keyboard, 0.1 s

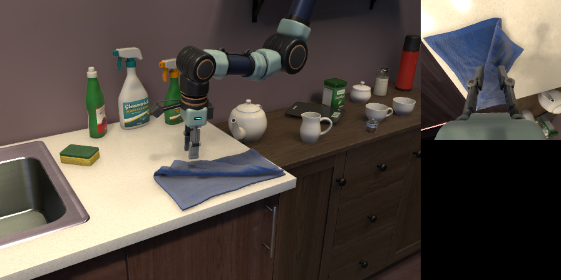R -48 497 1022, -6 99 11, -32 -12 94, 29. Base. Camera 1496, 0 42 91, 100 0 0

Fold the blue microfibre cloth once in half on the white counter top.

> a3 f3 w9 k1 e3
